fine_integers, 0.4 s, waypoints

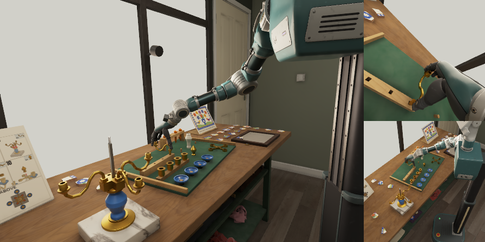R 544 -394 86, 5 -3 -100, 95 -31 5, 96, tips 15 -9 124, 22 103 125, 4 105 125, -12 97 121, -28 97 106. Base. Camera 248 553 399, 19 -96 -19, -98 -18 -4
54374,-39408,8622,25053,18077,291,9600,1452,-872,12395,2175,10254,12487,383,10458,12471,-1215,9687,12139,-2798,9684,10621,0,0,0

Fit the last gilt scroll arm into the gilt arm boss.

54550,-37784,12356,25145,17984,293,8276,1431,933,12695,2042,9214,12753,448,9681,12581,-1220,9666,12142,-2792,9683,10660,-1,-12,5
